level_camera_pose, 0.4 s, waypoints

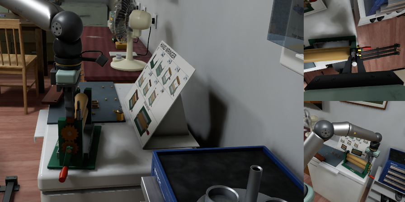R -195 387 909, 1 100 0, 6 0 -100, 14. Base. Camera 563, 2 36 93, 100 -6 0
R451597477501600500506500400014 B500500500

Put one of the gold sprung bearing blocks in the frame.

R451600477501600500506500400030
